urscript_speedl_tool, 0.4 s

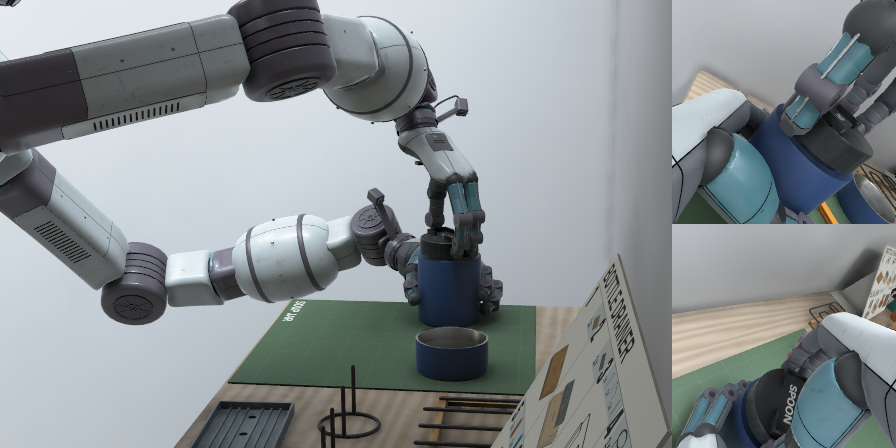R 166 374 1644, 1 100 0, 35 -1 -94, 84, tips 21 6 153, 30 111 154, 5 110 155. L 162 466 1632, -7 33 -94, -100 2 8, 83, tips 27 -7 153, 32 -109 154, 7 -112 154. Base. Camera 505, 0 21 98, 100 2 0

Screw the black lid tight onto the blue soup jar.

speedl(in_tool([-0.002, -0.001, 0.002, 0.01, -0.01, -1.97]), a=5) # right
rq_move(52) # right
set_thumb([0.001, -0.018, 0.000]) # right
set_index([0.001, 0.011, 0.000]) # right
set_middle([0.001, 0.015, 0.000]) # right
speedl(in_tool([0.000, 0.000, 0.000, 0.00, 0.00, 0.00]), a=5) # left
rq_move(109) # left
set_thumb([0.000, 0.000, 0.000]) # left
set_index([0.000, 0.000, 0.000]) # left
set_middle([0.000, 0.000, 0.000]) # left
set_base([0.000, 0.000, 0.000])
